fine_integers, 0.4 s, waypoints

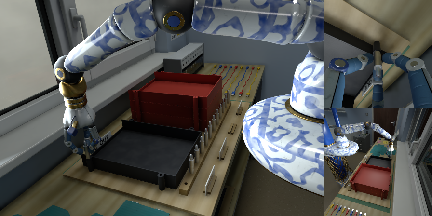R 674 156 94, 5 -1 -100, 100 1 5, 19, tips 0 -17 147, 15 8 147, -15 9 147. Base. Camera 152 642 519, 41 -81 -42, -90 -42 -8
67430,15600,9401,21789,21965,436,1902,0,-1749,14667,1537,844,14678,-1523,863,14683,0,0,0

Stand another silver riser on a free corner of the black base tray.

66859,15521,14507,21788,21964,438,2239,0,-1937,14668,1710,929,14675,-1682,937,14681,-17,-7,1
